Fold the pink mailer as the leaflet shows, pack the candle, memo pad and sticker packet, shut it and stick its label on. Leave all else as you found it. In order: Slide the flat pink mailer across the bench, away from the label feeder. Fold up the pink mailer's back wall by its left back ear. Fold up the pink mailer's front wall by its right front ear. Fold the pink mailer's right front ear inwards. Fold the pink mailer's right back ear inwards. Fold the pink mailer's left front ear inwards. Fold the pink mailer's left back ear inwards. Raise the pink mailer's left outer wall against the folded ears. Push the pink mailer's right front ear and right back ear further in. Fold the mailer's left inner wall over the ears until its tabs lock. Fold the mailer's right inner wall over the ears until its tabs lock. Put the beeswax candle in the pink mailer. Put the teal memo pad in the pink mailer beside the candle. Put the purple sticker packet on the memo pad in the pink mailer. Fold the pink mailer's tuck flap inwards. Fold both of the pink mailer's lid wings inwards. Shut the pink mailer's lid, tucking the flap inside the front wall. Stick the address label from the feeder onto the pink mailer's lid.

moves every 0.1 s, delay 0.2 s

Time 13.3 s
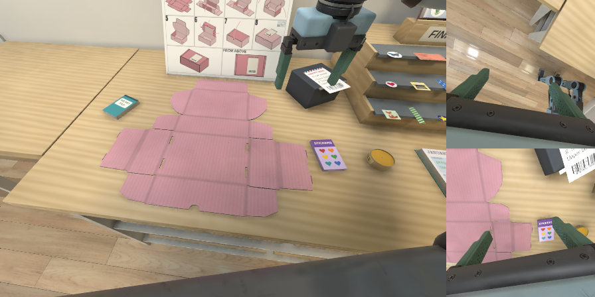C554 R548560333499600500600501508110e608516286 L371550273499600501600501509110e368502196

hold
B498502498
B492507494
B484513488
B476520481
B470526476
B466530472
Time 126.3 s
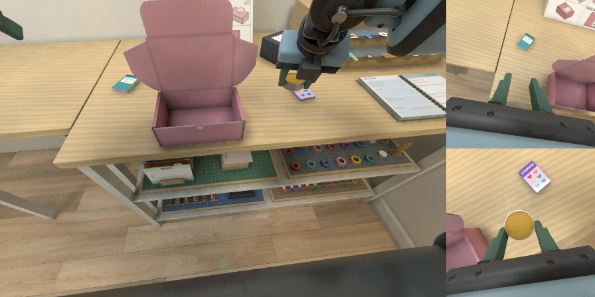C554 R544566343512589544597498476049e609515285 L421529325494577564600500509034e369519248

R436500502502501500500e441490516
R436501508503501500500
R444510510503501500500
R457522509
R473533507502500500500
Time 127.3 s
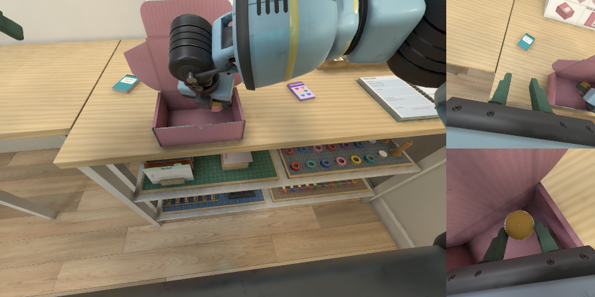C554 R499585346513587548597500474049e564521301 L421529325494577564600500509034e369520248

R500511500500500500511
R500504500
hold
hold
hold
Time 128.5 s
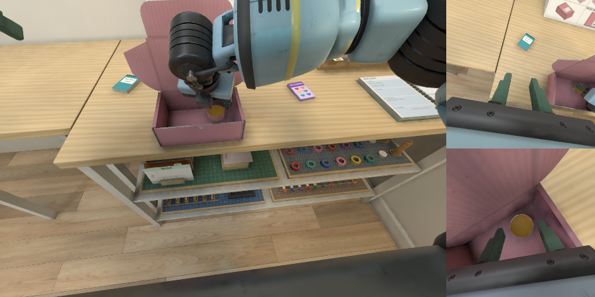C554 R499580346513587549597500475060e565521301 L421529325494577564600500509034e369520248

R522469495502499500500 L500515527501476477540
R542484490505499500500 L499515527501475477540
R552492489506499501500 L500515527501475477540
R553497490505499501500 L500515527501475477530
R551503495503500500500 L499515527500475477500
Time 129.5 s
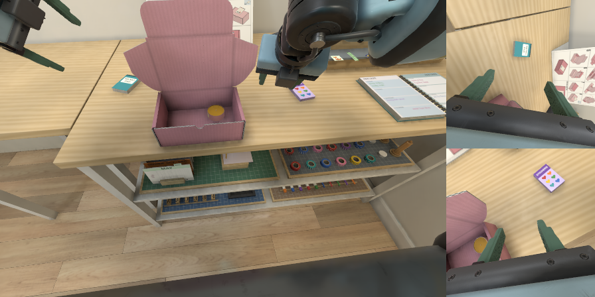C554 R539564343511582556597503477060e603512288 L421545353504579561530441575092e375528261

R522487516494502500500e504499497 L499516527497474477500
Re501499499 L500514527498475478500
L499515527497475478500
R499500500 L499515527497475478500
L500515527497475478500
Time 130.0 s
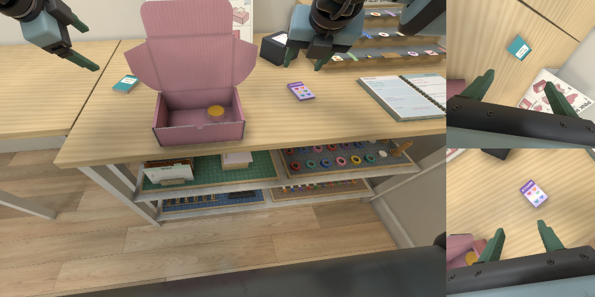C554 R552559351512587548597500475060e610515285 L421553368510580559467447578092e382532269

L500515526496474478500
L500515526495474479500
L500514527495475479500
L500517524496478481500
L499520520497481485500
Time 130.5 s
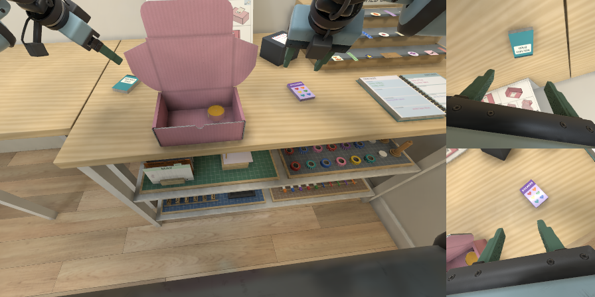C554 R551559351512587548597500475060e610515285 L421561383516580557417479552092e393536278

L499525513498488490500
L500529505499494495500
L500533501
L499531500
L500519500
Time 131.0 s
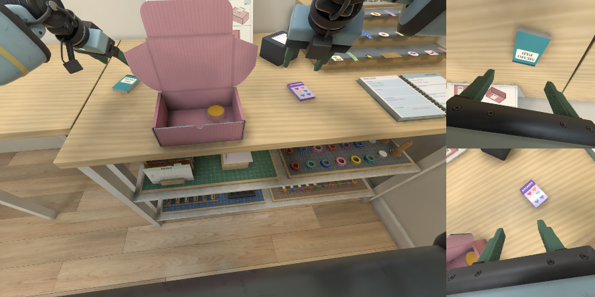C554 R551559351512587548597500475060e610515285 L421575391519580557405501530092e401542284

L500506500
hold
hold
L498510503
L496519505
L497520504500499500500
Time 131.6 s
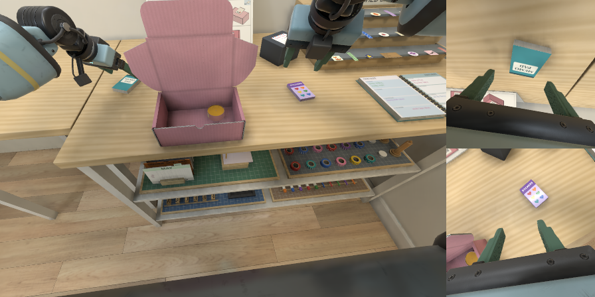C554 R551559351512587548597500475060e610515285 L421582391519580557405500531092e401546283

L498515502
L499511500
L500509499
L500505500
hold
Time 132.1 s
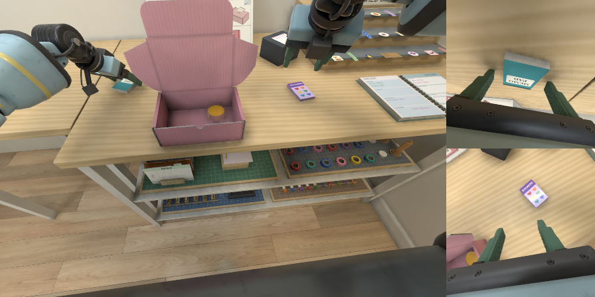C554 R551559351512587548597500475060e610515285 L420590392518580558405500530092e403550284

hold
L500502500500500501497
hold
L499502501499500500497
hold
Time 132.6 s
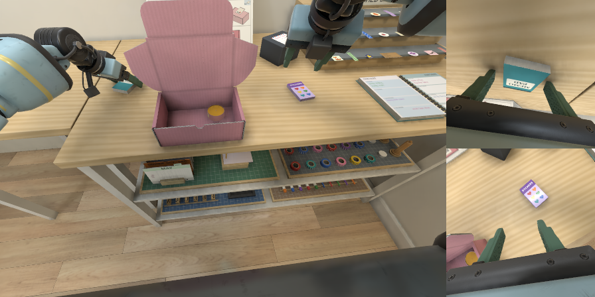C554 R551559351512587548597500475060e610515285 L420591392518580558405500530089e402551284

L499502501500500501497
hold
L500502500500500500497
hold
L499502500500500501497
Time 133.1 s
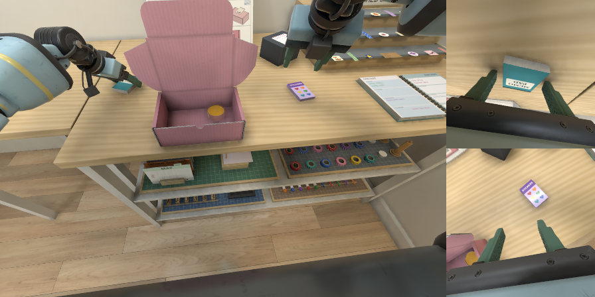C554 R551559351512587548597500475060e610515285 L420591393518580557405500530080e403551284

hold
L499502500500500500497
hold
L498502501500500501497
hold
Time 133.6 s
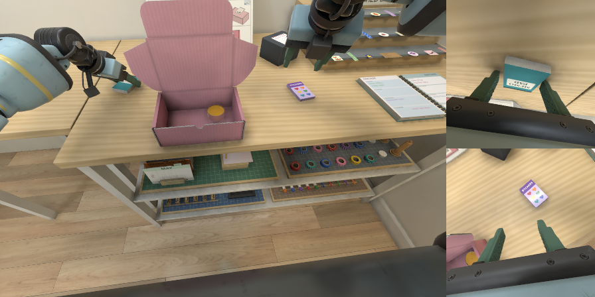C554 R551559351512587548597500475060e610515285 L420591392519580558405500530074e403551284

L498502500499500500497
hold
L499502500500499501497
hold
L500502500500500500497
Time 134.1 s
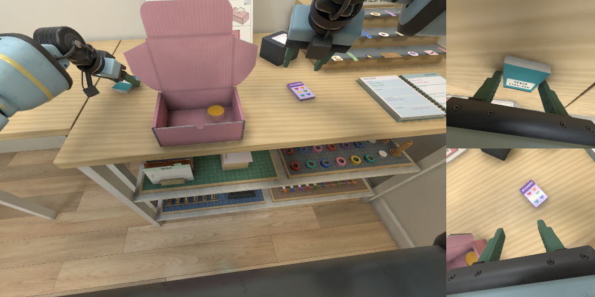C554 R551559351512587548597500475060e610515285 L420591392519580557405500530065e403551284

hold
L499502501500500501497
hold
L499502500499500500497
hold
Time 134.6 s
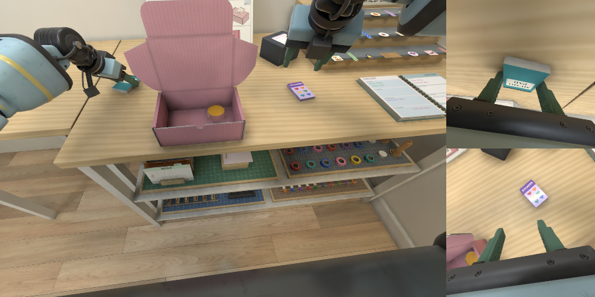C554 R551559351512587548597500475060e610515285 L420591393518580558405500530060e403551284

hold
hold
L500500500
L500492500
L500481501
L500467501
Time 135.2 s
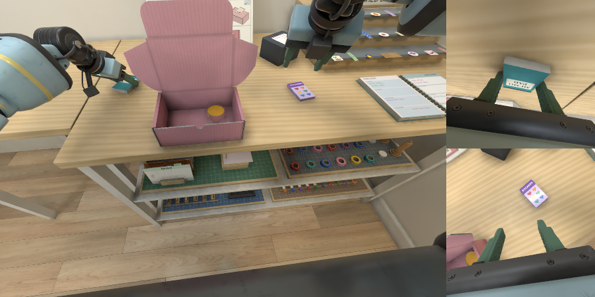C554 R551559351512587548597500475060e610515285 L420591392518580557405500530059e403551284

L500461500
L500473500
L501491500
hold
hold
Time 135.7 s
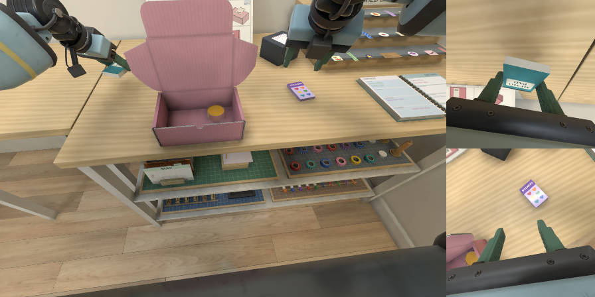C554 R551558351512587548597500475060e610515285 L420577393518580557405500530059e404543285

L500482493502503502500
L501467484503506504500
L502474473504510506500
L504492466504514508500
L505502460503516510500
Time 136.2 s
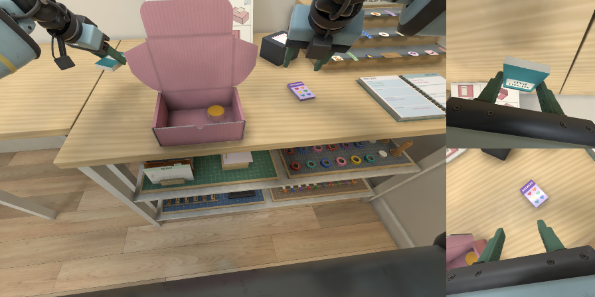C554 R551559351512587548597500475060e610515285 L420568388519579559407495536059e399541282

L506505450498519512500e467498471
L508506442493522514500e474495475
L512503441487523513500e485491484
L520500445484522512500e496488495
L533497454484522510500e506487505
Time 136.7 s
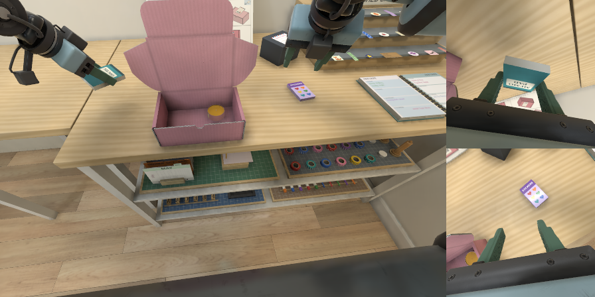C554 R551558351512587548597500475060e610515285 L423569361520584550428478566059e380541268

L546495463485522507500
L554495472488520503500
L558496481491518500500
L561496488493517498500
L561497493494516497500
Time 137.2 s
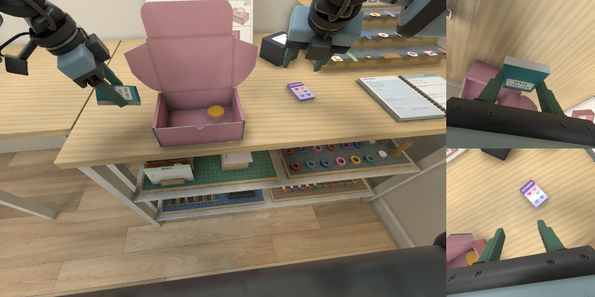C554 R551559351512587548597500475060e610515285 L445567340520596520462489592059e384535271

L559499496495514497500
L552505498497512497500
L537520498498508497500
L522532499498505498500e510515506
L509538500e502516502
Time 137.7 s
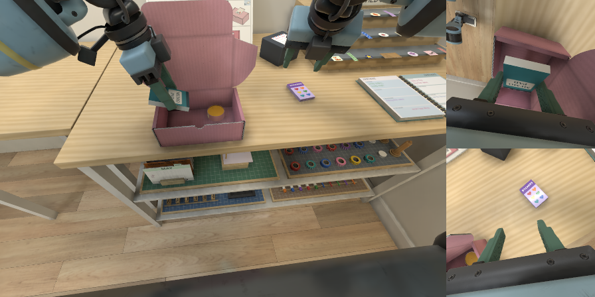C554 R551559351512587548597500474060e610515285 L475568336528596505488499599059e403535284

L502537500
L500531499
L499525499
L500518500
L500512500500500500510
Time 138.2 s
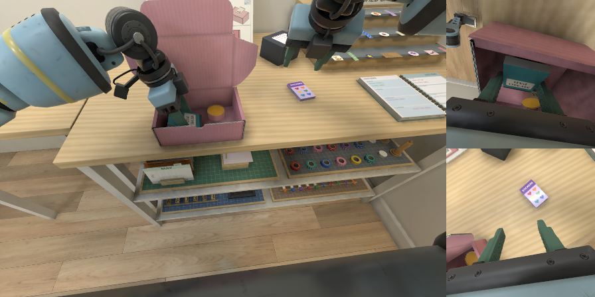C554 R551558351512587548597500475060e610515285 L479587335529596502491500600059e405544286

L500508500500500500500
hold
hold
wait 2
L500486500
L500472500
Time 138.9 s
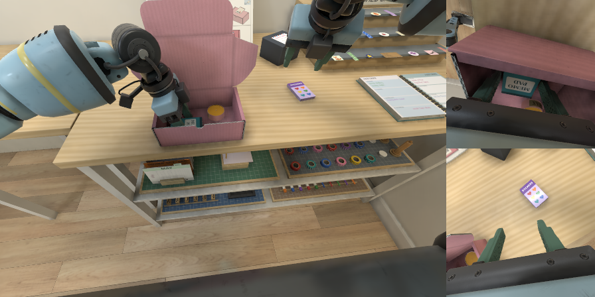C554 R551558351512587548597500475060e610515285 L479591336529596503491500600070e404547285

L500464500
R502501503500498500528 L500461500
R513506520499489500500 L500457500
R525512538498480500500 L497457499
R531516545499475500500 L481470489501497503500
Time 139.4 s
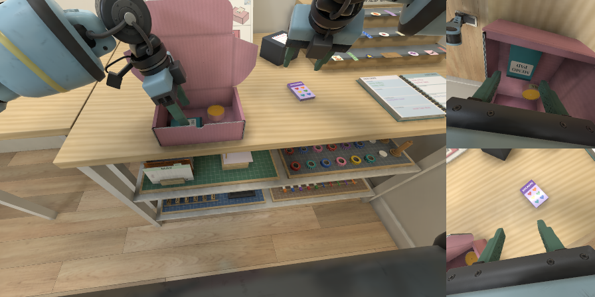C554 R552558351512587549597500476061e610515285 L479576335529596503491500600070e405540286

R530516544501475500500 L463485479502495505500
R525517537502480500500 L454493475502496505500e460493475
R518520527502485500500 L454496478502497504500
R511525515501491500500 L454498487501500501500
R504529506 L453499496499503498500
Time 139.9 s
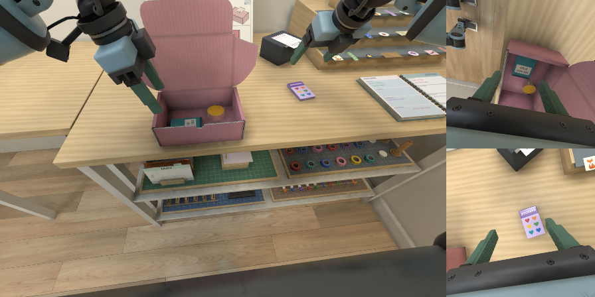C554 R567567372492587548599500516088e616526284 L466562328524597507486496599070e395532279

R500530502e502509501 L452497503496504496500
R499528500e502507499 L451493508496504496500
R500517500 L451490512497502497500
L455490513499501498500
L473493509
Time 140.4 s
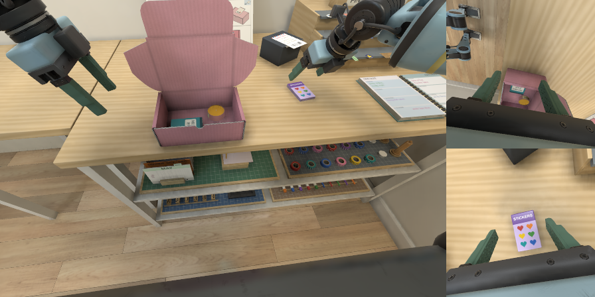C554 R570582376488587548597500524088e617532285 L439560327527596504489499599070e380534268

L491498503
L500500500500500500500
hold
R500501499500499500500
R503509495
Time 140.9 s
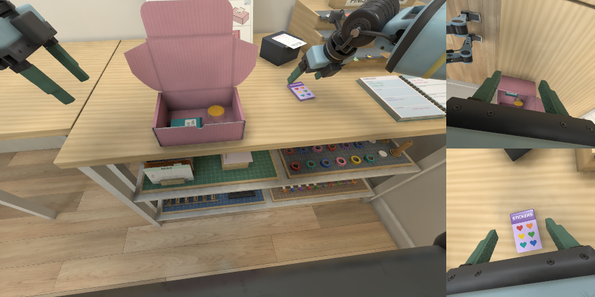C554 R570584376488587548597500524088e617533285 L427557331529596503490500600070e378534266

R507517491
R506519493
R502517497
R500513499
R501509500
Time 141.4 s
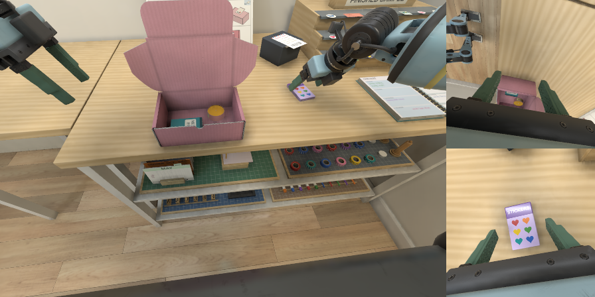C554 R571589373488587548597500525088e619535283 L427557331529596503490500600070e378534266

R501505500500499500500
hold
hold
R500500500500500500497
hold
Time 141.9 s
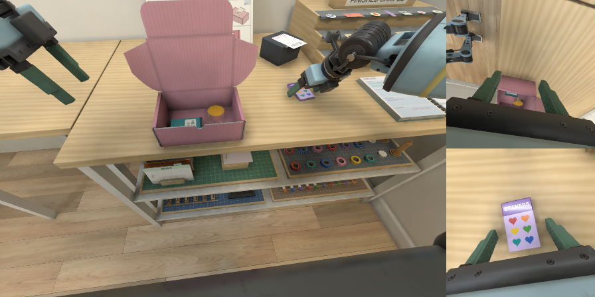C554 R572594373487587548597500526088e620537283 L427557331529596503490500600070e378534266

R500500500500500500497
hold
R500500500500501500497
hold
R499500500500500500497
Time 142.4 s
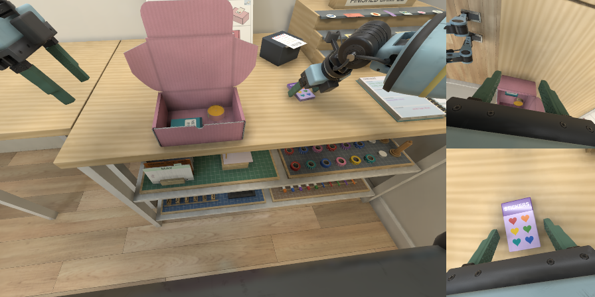C554 R572594373487587548597500526082e620537283 L427557331529596503490500600070e379534266

hold
R500500500500500500497
hold
R500500500500500500497
hold
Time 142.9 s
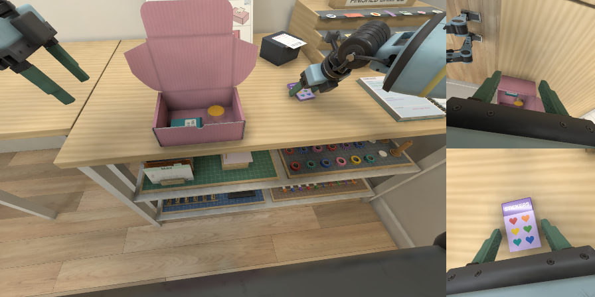C554 R572594373488587548597500525073e620537283 L427557331529596503490500600070e379534266

R500500500500500500497
hold
R500500500500500500497
hold
R500500500500500500497
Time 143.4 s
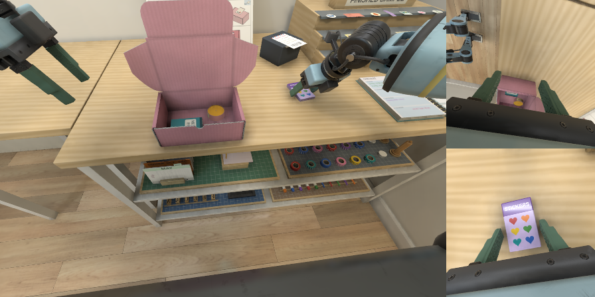C554 R572594373488587548597500525067e620537283 L427557331529596503490500600070e379534266

hold
R500500500500500500497
hold
R500500500500500500497
hold
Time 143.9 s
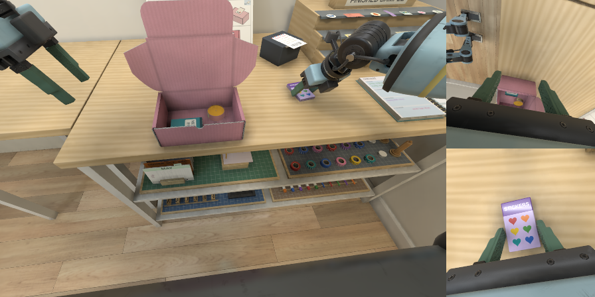C554 R572594373488587548597500525058e620537283 L427557331529596503490500600070e379534266

R500500500500500500497
hold
R500500500500500500497
hold
R500498500
R500490500
R500480500
R500468499
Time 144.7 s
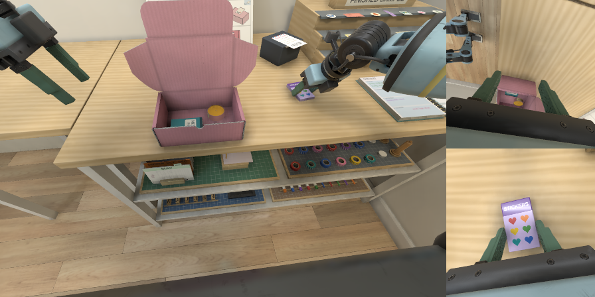C554 R572593373488587548597500525054e620537283 L427557331529596503490500600070e379534266

R501462500
R500474500
R500491500
R500500500
hold
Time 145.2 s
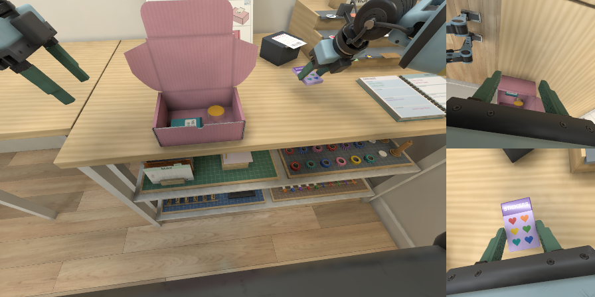C554 R572579373487587548597500525054e620532282 L427557331529596503490500600070e379534266

R499497499e500496498
R496482494502502502500e504489494
R492468486504505505500e509489490
R484473473508509509500e518495482
R475486462511511511500
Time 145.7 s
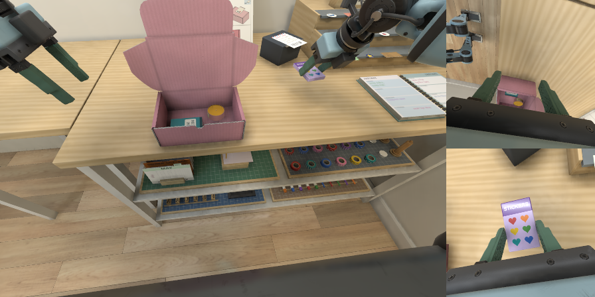C554 R570573371487585550597502523054e620530281 L427557331529596503490500600070e379534266

R469491456510507508500
R465486456508502502500
R462485457505497495500
R459486460501493489500e481480514
R453490466498493489500e467475523
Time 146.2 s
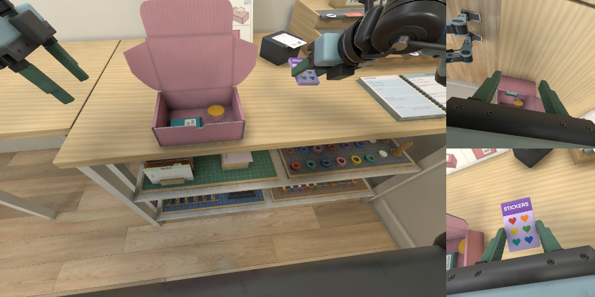C554 R554564350485574566599509513054e627528273 L427557331529596503490500600070e378534266

R448496473496495492500e458475527
R444500481495498495500
R442501487495500497500
R440502493495502499500
R439503498495503500500e438491521
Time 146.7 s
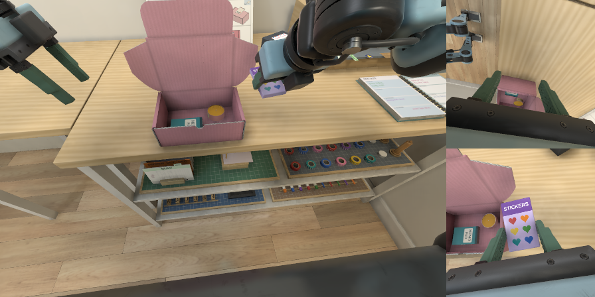C554 R526560336491579561598495521054e609516286 L427557331529596503490500600070e379534266

R440504503495504501500e437494516
R440504506495505502500
R442505507495505502500
R446509507495504502500
R460520506497503502500
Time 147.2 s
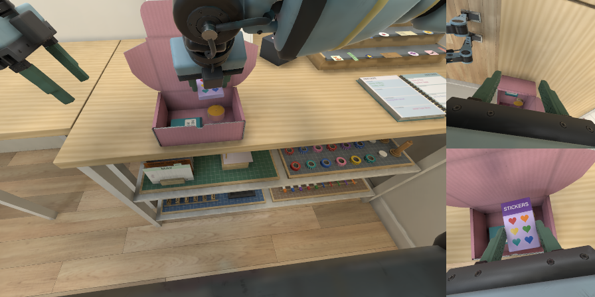C554 R493562338495584553599498514054e575513297 L427557331529596503490500600070e379534266

R475532504498502501500
R489539503
R497539502
R501534501
R501527500
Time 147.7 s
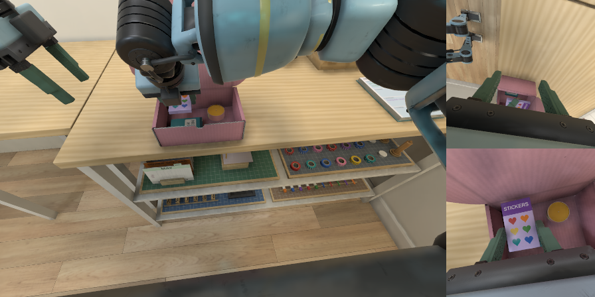C554 R477577340496587549600499509054e555521300 L427557331529596503490500600070e379534266

R500520500
R500513500500500500512
R501507500
hold
R500500500
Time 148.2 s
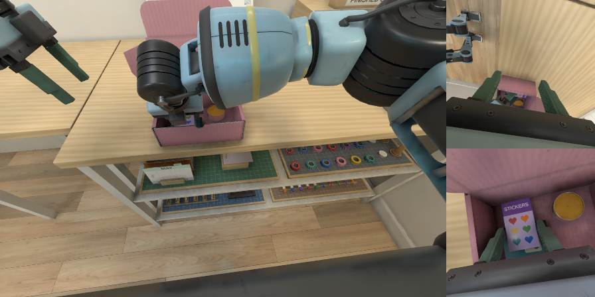C554 R478589340496587549600500509064e554528302 L427557331529596503490500600070e379534266

hold
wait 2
R500486500 L512490514501500489497
R500472500 L524479528502501478500
R501464501 L528476532502501475497
R500461500 L527479530502500477497
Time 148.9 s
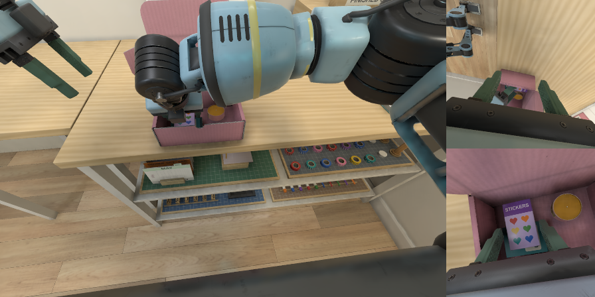C554 R478585340496587550600500509066e555527302 L430554335540592503491501600067e380534267

R500457500 L524488527502500483500
R503458499499501502500e504478494 L520497524502500489497
R519469494494508510500e529486498 L517505521501500494500
R537483490488516519500e553498502 L514510517501499498497
R542490489485519522500e559508502 L509508510
